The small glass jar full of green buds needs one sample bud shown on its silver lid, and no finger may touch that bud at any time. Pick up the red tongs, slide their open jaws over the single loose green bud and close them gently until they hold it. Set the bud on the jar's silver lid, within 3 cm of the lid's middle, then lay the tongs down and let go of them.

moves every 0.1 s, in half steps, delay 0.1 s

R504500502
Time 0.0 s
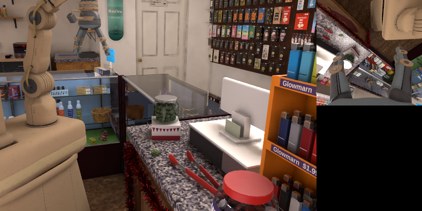C516 R443522481500600500410500543106t500437622i510562623m490562623e401496490

R510508490494496502500t500506500i500494500m500494500
R520518473487492507500t500512500i500489500m500489500
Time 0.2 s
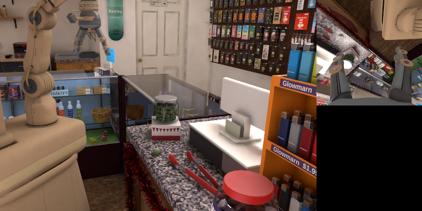C516 R444522480500600499409500541106t500438623i510561624m490561624e402496490

R537530451478486511500t500511500i500489500m500489500
R553542430468478513500t500509499i500490499m500490499
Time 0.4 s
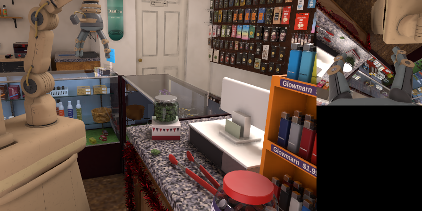C516 R446524476497600494408500539095t500445623i510554624m490554624e403497490

R567550422462474512500t500507499i500491499m500491499
R574552425463470510500t500506500i500496500m500496500
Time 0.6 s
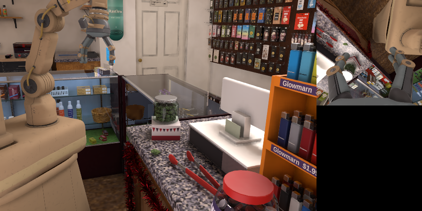C516 R452529468493598481405499530084t500450622i510548623m490548623e408498489

R579552431465468506500t500500501
R583552438468468503500t500506501i500491500m500491500
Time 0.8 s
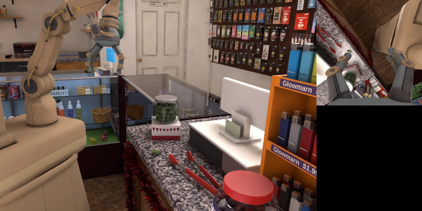C516 R460535459492594468402498519077t500454622i510545623m490545623e414500488

R589556446471466501500t500498500i500498500m500498500
R592558453472464498500t500501500i500499500m500499500
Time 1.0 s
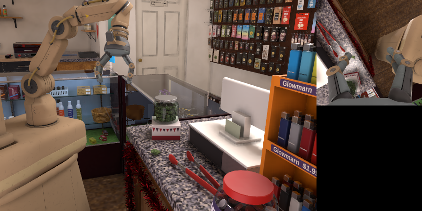C516 R468541452495590457400498508072t500455623i510542623m490542623e420503487

R594562462475464496500t500500499i500503500m500503500
R592566471479464495500
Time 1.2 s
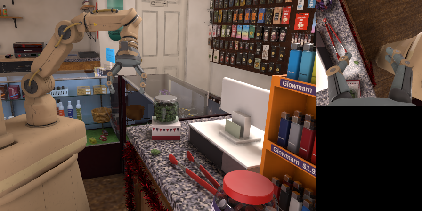C516 R478548447501585448400498495074t500454623i510542623m490542623e425507486

R594570479483462493500
R592574488487462492500
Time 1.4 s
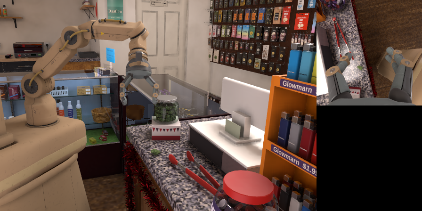C516 R488555443509582443402498482074t500455622i510543623m490543623e430511486

R589578497489462491500
R586582507492462489500
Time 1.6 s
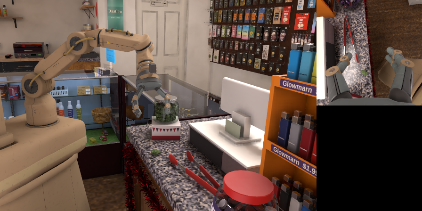C516 R498563442519579441405499469074t500455622i510543623m490543623e434516485

R578580515496462488500
R568578520499464488500
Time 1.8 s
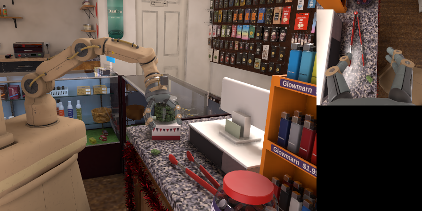C516 R507572443529576442410501456074t500455622i510543623m490543623e438521485

R554566520500470490500
R537550520501478492500
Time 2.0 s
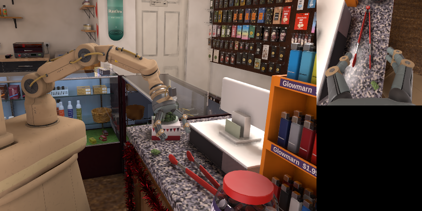C516 R514581445539575446416504445074t500455622i510543623m490543623e440525484

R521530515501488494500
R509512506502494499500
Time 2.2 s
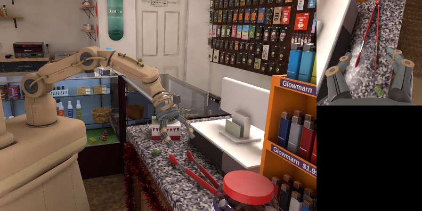C516 R518585447544574449420506440074t500455622i510544623m490544623e442528484

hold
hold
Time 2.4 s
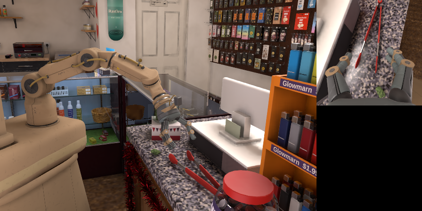C516 R518586447545574450421507439074t500455622i510544623m490544623e442529484

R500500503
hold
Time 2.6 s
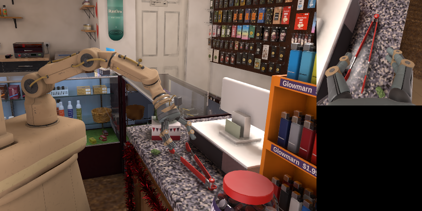C516 R518586447545574451421507439074t500455622i510544623m490544623e442529484

hold
R514512505500498497500
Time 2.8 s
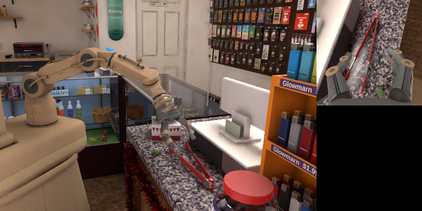C516 R518586447545574451421507439074t500455622i510544623m490544623e442529484

R527528510502496496500
R528536512502496496500
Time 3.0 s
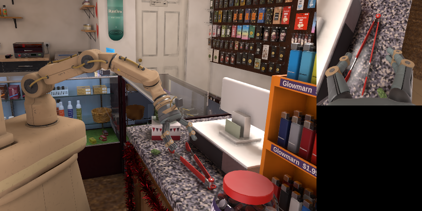C516 R520588447547574451422508438074t500455622i510544623m490544623e443530484

R524538510502496496500
R516536506
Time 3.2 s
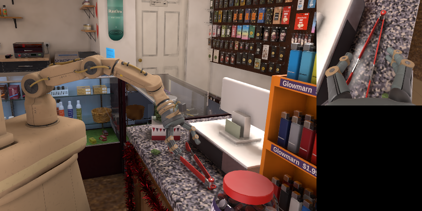C516 R523592448548574453423510437074t500455622i510544623m490544623e445535484

R508536501
R504536499
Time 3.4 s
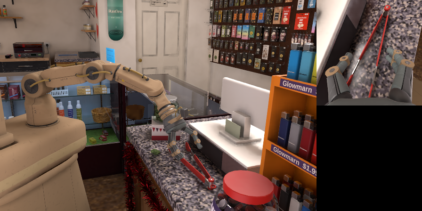C516 R525596449549574453424510436074t500455622i510544623m490544623e446539484

R502532499
R500520500
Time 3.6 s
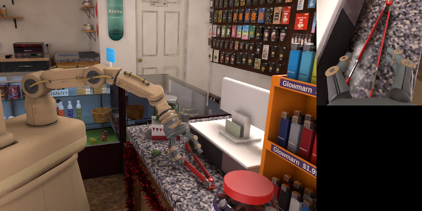C516 R525600448549574453424510436074t500455622i510544623m490544623e447543484

hold
hold
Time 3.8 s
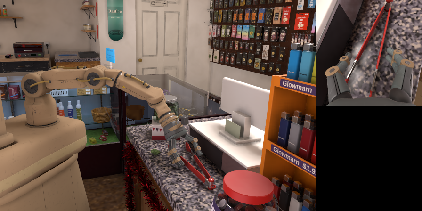C516 R525601448549573453424510436074t500455622i510544623m490543623e447544483

hold
R502504503497498502500t500504500i500497500m500497500
R502506503494496505500t500506500i500495500m500495500
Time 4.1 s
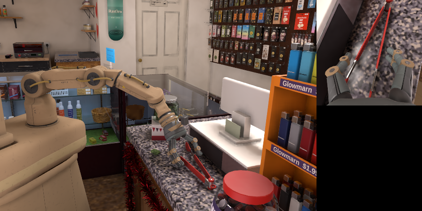C516 R525601448549573453424510436074t500455622i510544623m490543623e447544483

R501506502495496504500
Ri500495500m500494500
